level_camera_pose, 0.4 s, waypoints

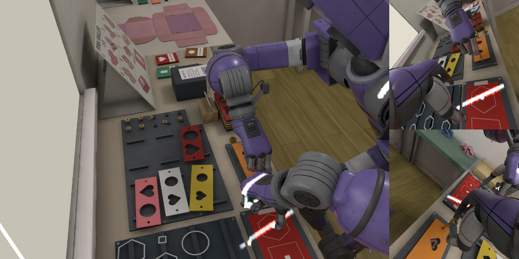R 114 655 638, -1 100 1, 34 1 -94, 4, tips 18 32 107, 19 59 108, 6 43 69, -10 41 61. L 104 620 471, 0 100 0, 62 0 -78, 46, tips 15 -5 125, 14 -88 126, 6 -44 74, -10 -40 66. Base. Camera 717, -4 63 77, 100 7 0
R529664410499600501534501406004t500500500i500500500m500500500r500500500 L526655368500600500562500422046t500500500i500500500m500500500r500500500 B500500500

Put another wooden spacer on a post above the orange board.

R529665410496600506534507406002t500501500i500497499m500500501 Li500499500
